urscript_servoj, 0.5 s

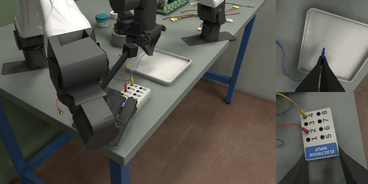R joints 13 38 90 69 61 56, 355 -116 870, -36 42 -84, 75 67 1, 60. L joints 66 15 104 58 91 16, 173 22 896, 3 -3 -100, 76 65 0, 5. Camera 792 -233 1245, -76 27 -60, 33 95 1
servoj([0.2232, 0.6620, 1.5758, 1.2035, 1.0643, 0.9847]) # right
rq_move(53) # right
servoj([1.1487, 0.2644, 1.8195, 1.0169, 1.5805, 0.2876]) # left
rq_move(240) # left

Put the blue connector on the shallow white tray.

rq_move(87) # right
servoj([1.1487, 0.3983, 1.7600, 1.0651, 1.5484, 0.2856]) # left
rq_move(255) # left
